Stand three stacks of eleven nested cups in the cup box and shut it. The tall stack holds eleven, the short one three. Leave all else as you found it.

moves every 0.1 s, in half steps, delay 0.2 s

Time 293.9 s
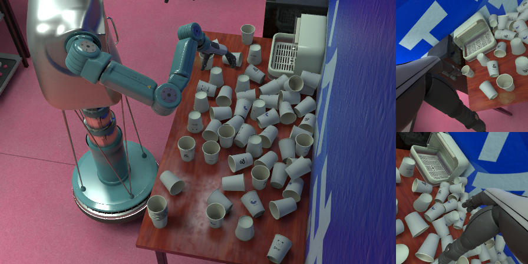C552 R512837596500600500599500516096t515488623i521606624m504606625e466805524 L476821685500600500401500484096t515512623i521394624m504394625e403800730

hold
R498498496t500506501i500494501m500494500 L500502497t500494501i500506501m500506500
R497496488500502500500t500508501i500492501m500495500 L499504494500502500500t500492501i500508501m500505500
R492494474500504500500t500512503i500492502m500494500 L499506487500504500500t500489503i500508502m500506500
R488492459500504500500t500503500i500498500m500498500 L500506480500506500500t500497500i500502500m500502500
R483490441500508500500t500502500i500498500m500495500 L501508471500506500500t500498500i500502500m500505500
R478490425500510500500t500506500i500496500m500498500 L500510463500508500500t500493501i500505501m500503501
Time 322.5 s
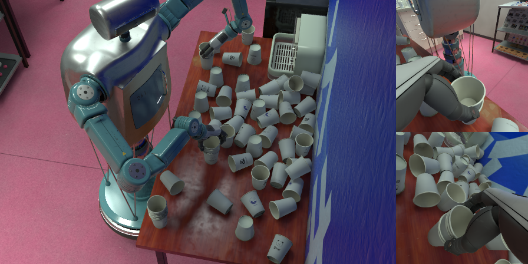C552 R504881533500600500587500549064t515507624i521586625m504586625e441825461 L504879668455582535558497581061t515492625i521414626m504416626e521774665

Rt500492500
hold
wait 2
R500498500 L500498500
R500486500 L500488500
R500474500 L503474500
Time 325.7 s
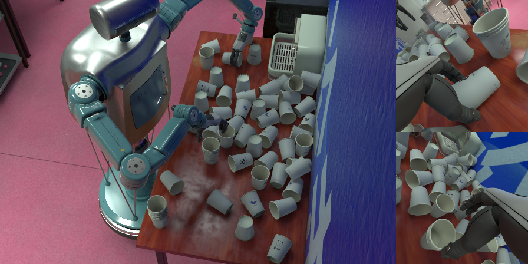C552 R504865533500600501587500549083t515497624i522595625m504595625e443816459 L538896671492600502542501591069t515495624i521410626m504410625e508799680

Lt500498500i500502500m500503500
L500502500t500496500i500504500m500505500
Lt500496500i500504500m500505500
Lt500496500i500504500m500505500
Lt500497500i500504500m500504500
Lt500501500i500504500m500499500
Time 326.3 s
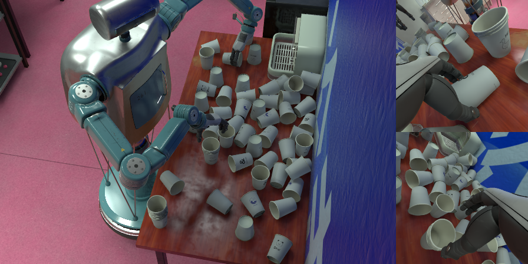C552 R504865533500600501587500549083t515497624i522595625m504595625e443816459 L538897671492600503542501591061t515490624i521414626m504415625e508799681

Lt500497500i500501500m500501500
L500498500i500499500
L502488501500500497500t500496500i500499500
L499474504498500496500i500501500
L496462509492500487500
L493456517488500476500
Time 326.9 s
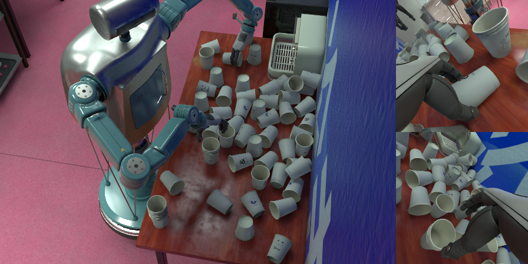C552 R504865533500600501587500549083t515497624i522595625m504595625e443816459 L538896671493600502542501591059t515490625i521415626m504416625e509797680

L490450525485500469500
L487448525483500466500
L484446523484500464500
L479444519484500464500
L476444517484500464500
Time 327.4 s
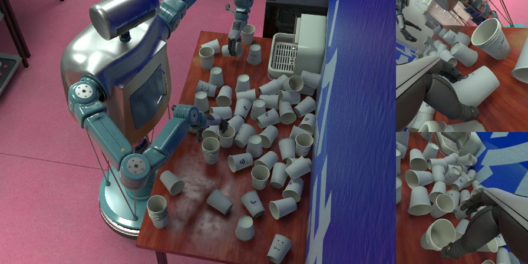C552 R504865533500600501587500549083t515497624i522595625m504595625e443816459 L537884675515599492542501591059t515489625i521416626m504416625e509779678

L472448512484500464500
L470452508484500464500
L466454505487498463500e465470507
L462458502487498463500
L458464497487500463500
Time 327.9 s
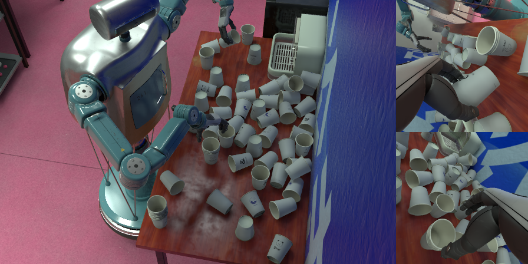C552 R504865533500600501587500549083t515497624i522595625m504595625e443816459 L532869678547586479541500591058t515489625i521416626m504416625e500767680

L455470494488500462500
L451478492488500462500
L449484488488500462500
L446490483490498463500
L442498478490498463500
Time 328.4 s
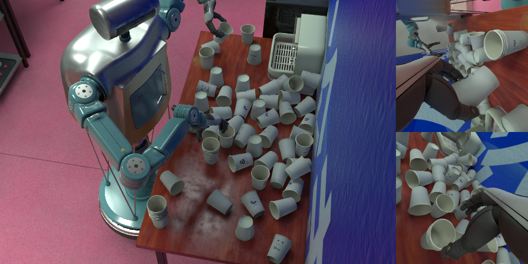C552 R504865533500600501587500549083t515497624i522595625m504595625e443816459 L521858677574561471539496592058t515489625i521416626m504416625e489763683

L440506477490500463500
L442516475491500464500
L448526477494500471500e526572516
L464536484497500480500e578590497
L483542493e584590486
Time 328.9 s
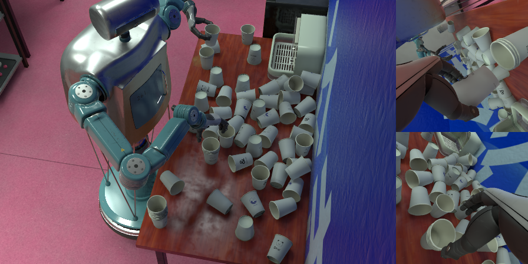C552 R504865533500600501587500549083t515497624i522595625m504595625e443816459 L506857671590530469535492593058t515489625i521416626m504416625e482771689

L494530498500500497500e544556490
hold
hold
Li500502500m500502500
L501502498
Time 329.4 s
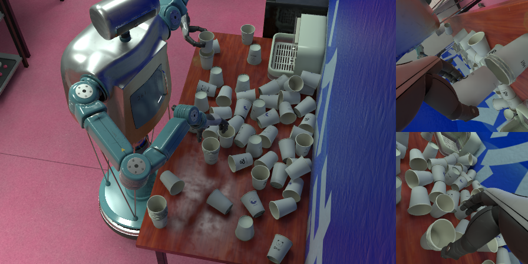C552 R504865533500600501587500549083t515497624i522595625m504595625e443816459 L501864669593520468534490594058t515489625i521416626m504416625e495788688

hold
L500506500t500497500
L502516501
L502530501
L500542500
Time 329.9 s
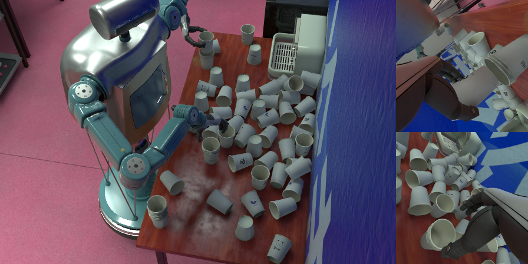C552 R504865533500600501587500549083t515497624i522595625m504595625e443816459 L501865669593521468534490593057t515489625i521416626m504417625e496789688

L500546500
L500542500
L500532500
L500522500e500522497
L499514502
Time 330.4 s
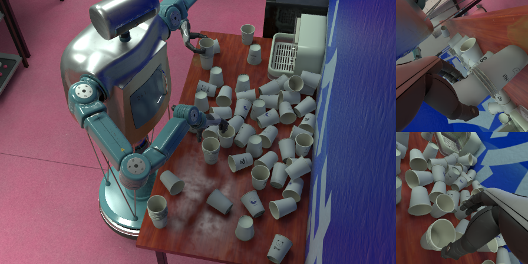C552 R504865533500600501587500549083t515497624i522595625m504595625e443816459 L502875669593520468534490593057t515489625i521416626m504417625e501803685

hold
hold
hold
Rt500499500i500502500m500502500 Lt500499500i500501500m500501500
Lt500501500i500499500m500499500
Rt500499500
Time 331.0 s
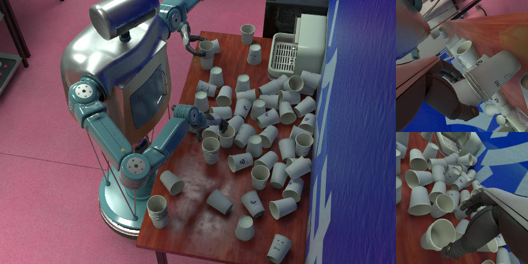C552 R504865533500600501587500549084t515497624i522597625m504596625e443816459 L502878669593521468534490593057t515489625i521416626m504417625e501807684

Lt500502500i500498500m500498500
Lt500503500i500497500m500497500
Lt500503500i500497500m500497500
Lt500509500i500492500m500492500
Lt500512500i500489500m500489500
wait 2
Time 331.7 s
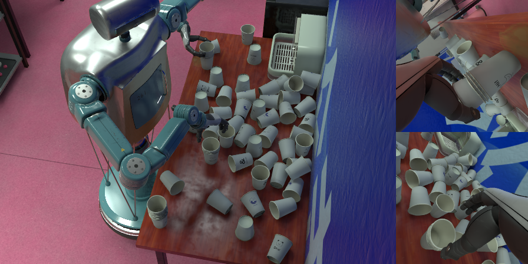C552 R504865533500600501587500549086t515496624i522598625m504597625e443816459 L502878669593521468534490593070t515495625i521410626m504410626e501807684

hold
Lt500501500
R504502498 L500492500
R506504495503504500500 L500480500
R515506489504508501500 L510470500500498503500
R527508480506512502500 L528468503501494506500
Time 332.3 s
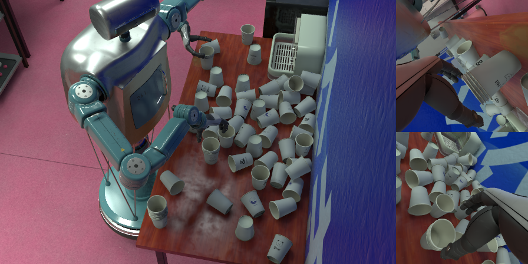C552 R504865533500600501587500549086t515496624i522598625m504597625e443816459 L502878669593521468534490594086t515504625i521403626m504403625e501806684

R538510471510518503500 L553470511500486510500e496434505
R550514462515524503500 L582470522498476516500e496418499
R560516454516528502500 L598476531499472522500
R568516450518530503500 L601488538498470523500
R569514449518532503500 L595500549498468523500
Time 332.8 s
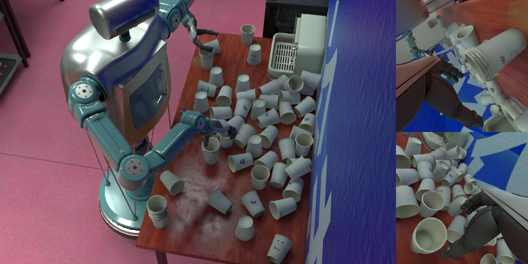C552 R512867527499600509593498537086t515496624i522598625m504597625e442818459 L513870672594528478525492597086t515504625i521403626m504403625e500789686

R569516449520532502500 L588510559500468524500
R569518449520532502500 L584518565500468524500
R570518447518532503500 L578522573498468523500
R568520450516532502500 L570526580498468523500
R563518454516530502500 L563526587500468524500
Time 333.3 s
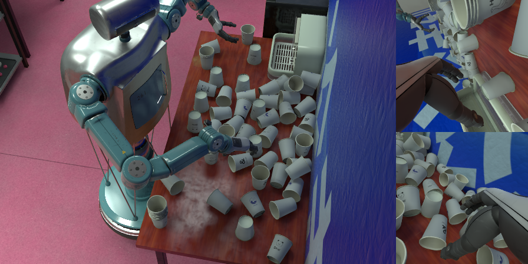C552 R531871514500596527600497508086t515496624i522598625m504597625e444821462 L538871687588548504498496600086t515504625i521403626m504403625e499779685

R552518461514526501500 L550524578500472520500
R542518469512520501500 L532522558499480514500
R531518478509516501500 L517518534500488507500
R519516484504510501500 L507508515
R511510491503506500500
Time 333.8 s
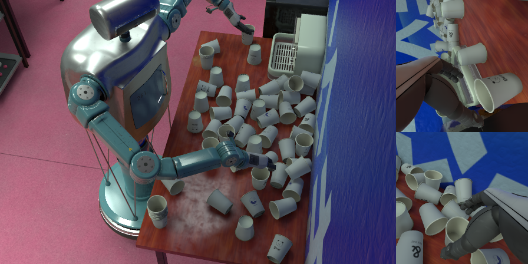C552 R547876503506592540599501483086t515496624i522598625m504597625e450824469 L552878708574563524474495596086t515504625i521403626m504403625e501785685

hold
hold
hold
hold
R500514500t500503500i500497500m500497500 L500514500t500498500i500502500m500502500
R500528500t500506500i500495500m500495500 L500530500t500496500i500504500m500505500
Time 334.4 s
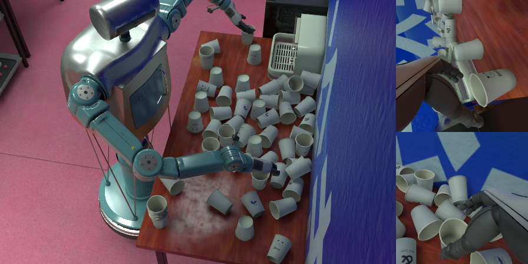C552 R550878501508590542597502478086t515496624i522598625m504597625e452825471 L553879710573564525471494596086t515504625i521403626m504403625e501786685

R500538500m500495500 L500538500
R500536500t500502500i500499500m500499500 L500536500t500496500i500504500m500505500
R498530499t500503500i500498500m500498500 L498530499t500496500i500503500
R500520500t500501500m500498500 L498520499t500498500i500501500m500501500
R500512500t500503500m500499500 L500510500i500501500m500501500
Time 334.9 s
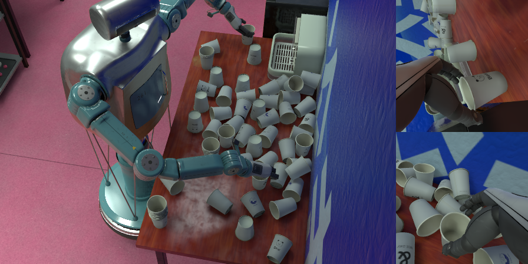C552 R550885501508590542597502478076t515502624i522593625m504593625e452828473 L553886710573564525472494596077t515500625i521407626m504408625e502793685

Rt500503500i500498500m500499500 Lt500499500m500501500
Rt499500500i500499500 Lt500498500
Rt500499500 Lt499500500i500499500
Rt500503500i500497500m500497500 L500500500t500498500i500501500m500501500
Rt500505500i500495500m500495500 L500502500t500497500i500504500m500505500
R500502500m500495500 L500502500499500502500t500491500i500510500
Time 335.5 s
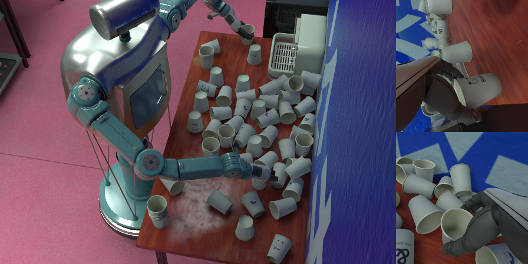C552 R550888501508590542597502478072t515504624i521590625m504591625e452829475 L553889710573564525472494596073t515497625i521409626m504410625e502796684

Rt500505500i500495500m500495500 L500502500t500496500m500505500
R500502500t500504500i500495500m500495500 Lt500497500i500504500m500505500
Rt500501500i500499500m501500500 Lt500501500i500499500m500501500
Rt500502500i500499500m500501500 Lt500498500i500500499
R498498499 L498498499t500497500i500501500
R494488498t500503500i500498500m500499500 L495488496
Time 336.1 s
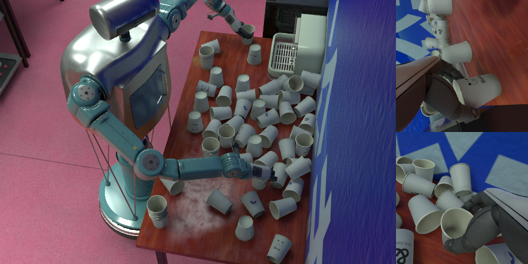C552 R550889501508590542597502478060t515509624i521585625m504584625e452829475 L553889710572564525472495596061t515492625i521416626m504417626e502796684

R488474496500498500500 L490476493500502500500i500502500m500501500
R475462494500496500500 L480462483500504500500
R460456491500494500500i499497500 L469454475500506500500
R444448489500492500500t500503500 L456448466500510500500i500502500m500501500
R431442490500490500500m500499500 L446446459500512500500
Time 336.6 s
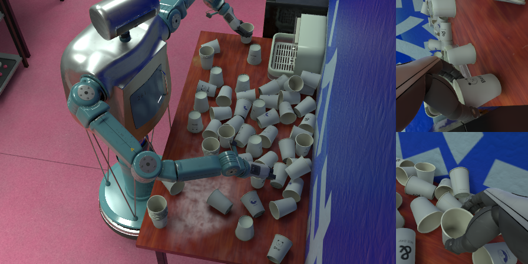C552 R547884500507591542598502479060t515510624i522585625m504584625e449827470 L551885708572565524473494596060t515491625i521417625m504416626e502790685

R420438494500488500500 L440442454500512500500
R414438502502486501500 L434442448499514502500
R414436517502484501500 L433442446499514502500
R418438532500484503500 L433446446500514500500
R428444549500484503500 L431452448500514500500
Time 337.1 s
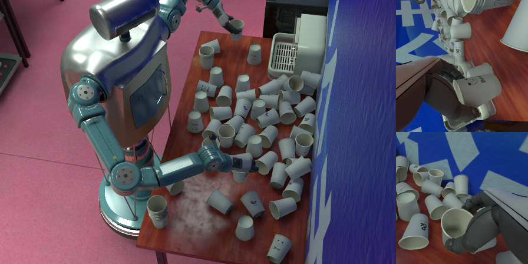C552 R528868498504591542599501488059t515510624i521584625m504584625e434821455 L536870696574565517482494598059t515491625i521417625m504417626e498771683

R438448562502484501500 L433456446500516500500t500497500m500501500
R450456573502484501500 L433466446499514502500
R460466580502484501500 L431478448497514500500
R474478580500486500500 L436494452497514500500i500502500
R483490574500488500500 L443506456500512500500
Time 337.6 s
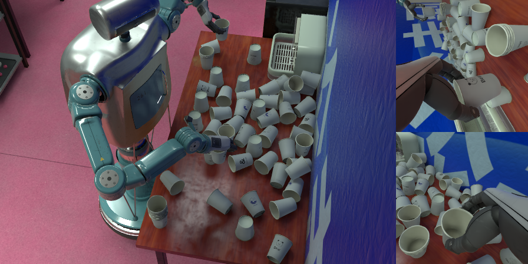C552 R509854512498591542600501502058t515510624i521584625m504584625e426816449 L518857681576565508495494600058t515490625i521417625m504417626e495757677

R490508562502492501500 L454518462500510500500
R494526550502494501500 L464522471500508500500
R495540534 L474524481499506502500
R498544520500498500500 L485522489499504502500
R500530507500498500500 L495512494
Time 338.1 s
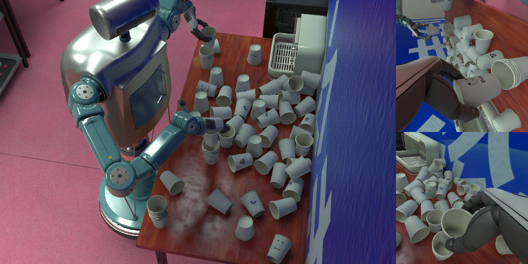C552 R504854530494591542599502512058t515511624i521584625m504584625e433818454 L504859670577564501504494600058t515490625i521417625m504417626e494759679

L498504499
R500500500
L500500500
hold
hold
R500514500 L499514502
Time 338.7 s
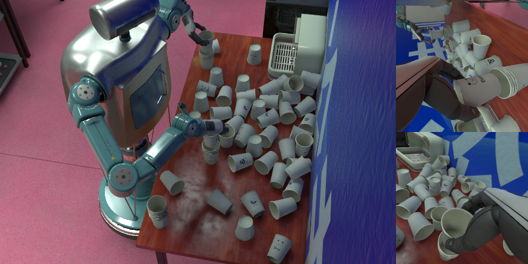C552 R504860532493591542599502513058t515511624i521584625m504584625e433822455 L502862668576565499506495600058t515490625i521417625m504417626e494762680

R498528499 L500528503
R498542499 L502540501
R498550499 L502548501
R500550500 L500546500
R500542500 L499540502
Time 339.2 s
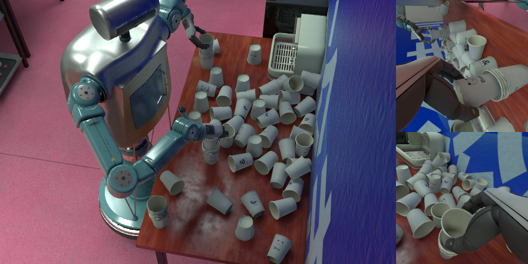C552 R504866532493591542599502513058t515511624i521584625m504584625e432825456 L502868669576565499506495600058t515490625i521417625m504417626e495767683

R500532500 L499530502
R500522500 L500520500
hold
L500502500
R500500500
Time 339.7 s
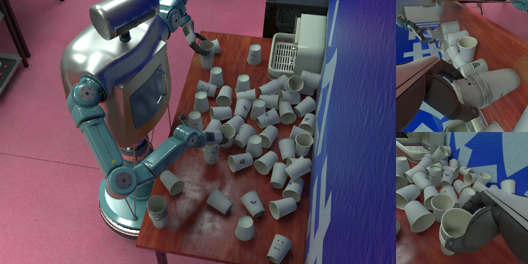C552 R504875532493591542599502513058t515511624i521584625m504584625e431829457 L502877669576565499506495600058t515490625i521417625m504417626e497777685

hold
Rt499502500i501498500
Rt500501500i500499500 Lt500499500i500501500
Rt500499500i500501500m500501500 Lt500501500i500499500m500499500
Rt501498500i499502500m500502500 Lt500502500i500498500m500498500
Rt500497500i500503500m500503500 Lt500503500i500497500m500497500
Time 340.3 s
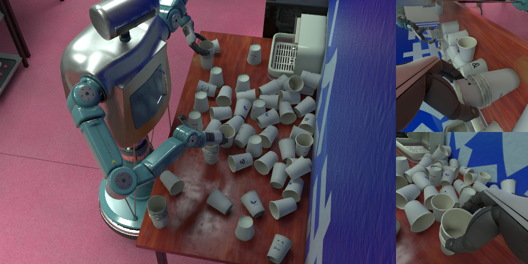C552 R504875532493591542599502513058t514511624i521584625m504584625e431830458 L502877669576565499506495600058t515490625i521417625m504417626e497777685

Rt500497500i500503500m500503500 Lt500503500i500497500m500497500
Rt500494500i500506500m500506500 Lt500506500i500494500m500493500
Rt500489500i500510500m500510500 Lt500509500i500490500m500490500
Rt500489500i500509500m500510500
Ri500506500 Li500495500
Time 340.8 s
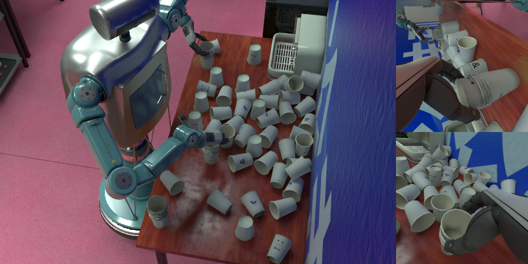C552 R504875532493591542599502513068t515506624i521589626m504589625e431830458 L502877669576565499506495600068t515495625i521412625m504411626e497777685

hold
hold
R500498500 L500498500
R500486500 L500488500
R500474500 L498476499
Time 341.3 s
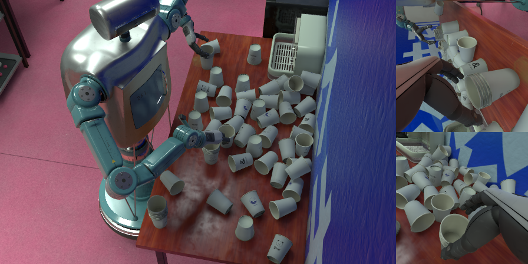C552 R504875532493591542599502513086t515496624i521597626m504597625e431830458 L502877669576565499506495600082t515502625i521405625m504405626e497777685

R503476502498500499500 L497470493
R507482507496500499500 L497472483497502500500
R513482517491498499500 L497472470494504501500
R517482524487498498500 L493472458492504501500
R523484534482498497500 L489478440490506503500
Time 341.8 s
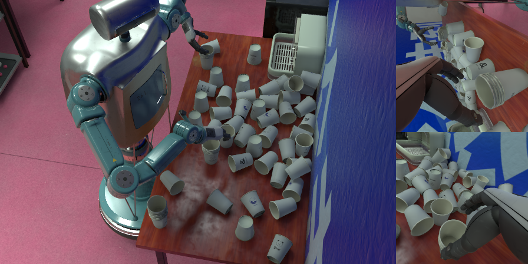C552 R505870533493592540599502513086t515496624i521597626m504597625e432828457 L501870666576565498507496600082t515502625i521405625m504405626e496771684

R528484540476498495500 L486488423488508503500
R533490546474498496500 L486504413485510504500
R538498550472498495500 L485522408484510506500
R535508550473498493500 L486536411484510506500
R532518545475498494500 L487544419485508507500
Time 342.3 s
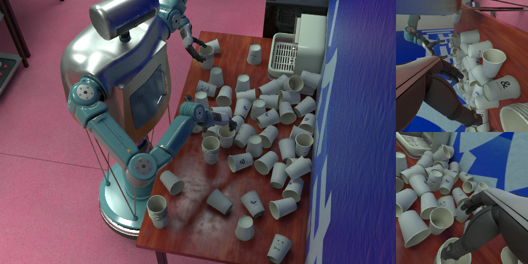C552 R512867543496598521599501515086t515496624i521597626m504597625e447825466 L498868647574566486513507599082t515502625i521405625m504405626e496769683

R526530536481498496500 L489548433488506503500
R520538527485498497500 L490550449490506503500
R512540518490500497500 L493544465493504503500
R507536510494500498500 L495536479
R504522505 L498520489499502502500
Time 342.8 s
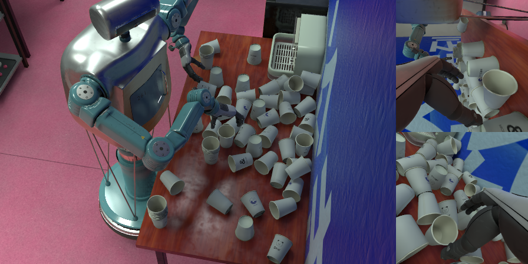C552 R519874552500600502599500516086t515496624i521597626m504597625e460824481 L495880628570566474519518596082t515502625i521405625m504405626e500789686

hold
R500502500500500500500
hold
R500502500t500503500i500498500m500497500 L500504500t500499500i500502500m500502500
R500514500t500505500i500496500m500495500 L500520500t500496500i500505500m500505500
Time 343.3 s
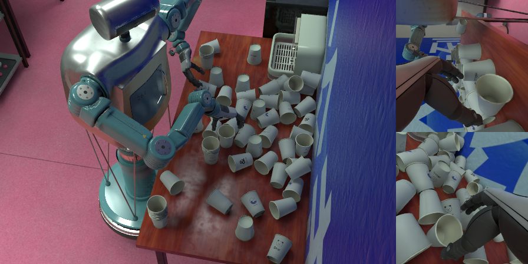C552 R520878553500600500599500516086t515496624i521597626m504597625e460826484 L495884626569567472520519596082t515502625i521405625m504405626e501795685

R500528500i500496500m500495500 L500538500
R500534500t500505500i500496500m500496500 L502548501t500496500i500505500m500505500
R500534500t500502500i500499500m500499500 L502548501t500497500
R500528500t500503500i500499500m500499500 L500540500t500501500i501500500m500500499
R500520500t500501500 L499528502t500498500i500501500m500501500
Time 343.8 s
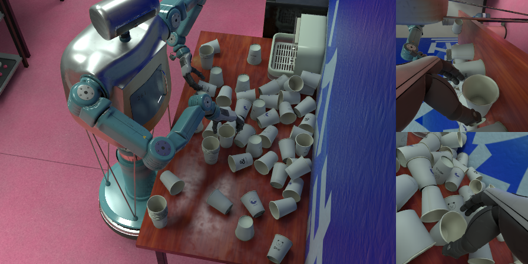C552 R520884553500600500599500516075t515502624i521592626m504592625e460828485 L495892626569567472520520596072t515497625i521411625m504410626e502802684

R500510500t500503500i500499500m500499500 L499514502t500499500
Rt501500500 L500504500t500499500
Rt501500500i500498500 Lt500499500i500502500m500501500
R500500500t500499500 Li500501500
Rt500503500m500497500 L500500500t500499500i500501500m500501500
R500502500t500505500i500494500m500495500 L500502500i500502500m500502500
Ri500491500m500495500 Lt500497500i500505500m500505500
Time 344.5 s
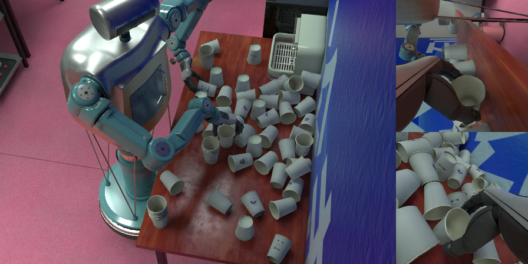C552 R520887553500600500599500516072t515504624i521590626m504591625e459830486 L495897626569567472520519596068t515496625i521413625m504412625e503808683

R500502500t500505500i501496500m500495500 L500502500m500505500
Rt499504500i501496500m500495500 Lt500496500i500504500m500505500
Rt500501500i500499500m499500500
Rt500502500i500498500m500501500 Lt500501500i500501500m500501500
R500498500t500503500i499497500m500500499 L500496500t500499500i500502500
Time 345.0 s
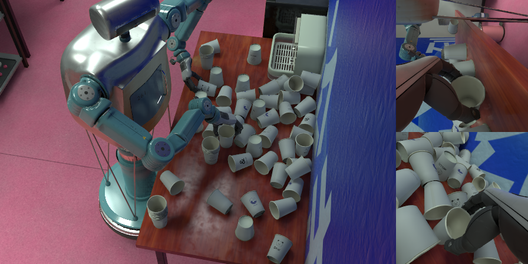C552 R520888553500600500599500516061t515509624i521585626m504584625e459830486 L495897626569567472520519596061t515493625i521417625m504417625e503809683

R500484500m500499500 L500472500
R500468500 L502446501t500497500m500501500
R500454500t501503500i500497500 L515422506501498508500
R500444500 L531408512502496518500i500502500
R498436499 L548404520503494527500m500501500e457336501
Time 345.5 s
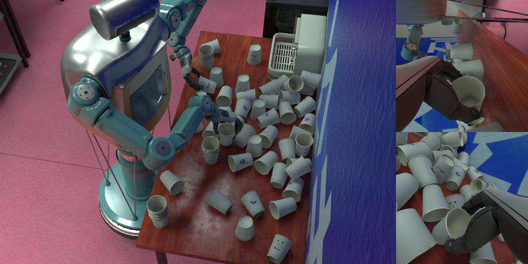C552 R520883553500600500599500516060t515509624i521584626m504584625e459829485 L495889626569567473519519596060t515493625i521418625m504418626e502803684

R498430496e509470491 L557408524503494534500e454334479
R496428492 L558416529503492537500
R489430487 L553426533502492538500i500502500
R484432481 L547438534502492538500
R480438476 L540448534502490538500
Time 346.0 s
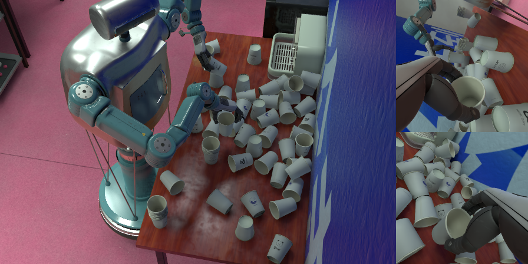C552 R519865552500600500599500516059t516509624i521583626m504584625e462821482 L508866633548585478508520598059t515492625i521418626m504419626e494762681

R473448468 L534456535504490540500
R470458463 L529462535504492540500
R468470459 L521470535503492537500
R468478459 L515478538503490537500
R468486462 L508484540504490540500
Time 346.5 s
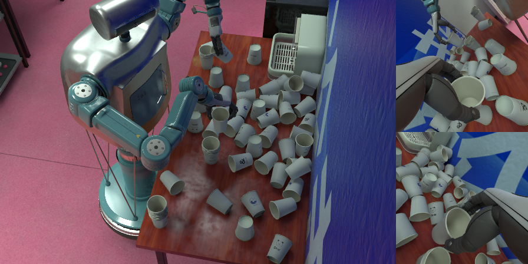C552 R513851544501600500599499516059t516510624i521583626m504584625e459812474 L516854642516597484494517598059t515492625i521418626m504419626e500743662

R472494467e471502469 L502490541504490540500
R477500474e475508477 L497496542505492538500
R482506477 L491502543503492537500t500497500i500502500m500501500
R487514483 L483508544503492537500
R491520491 L476514547505492538500e539546504
